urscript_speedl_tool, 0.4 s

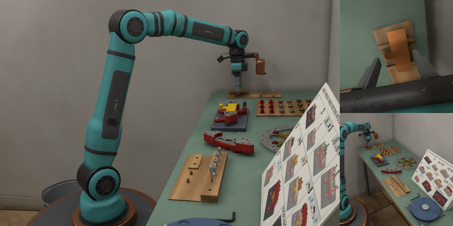R 286 456 1636, 1 100 0, 28 0 96, 63. Camera 505, -3 32 95, 100 9 0

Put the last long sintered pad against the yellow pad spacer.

speedl(in_tool([0.002, 0.001, 0.035, 0.00, 0.00, 0.02]), a=5)
rq_move(109)
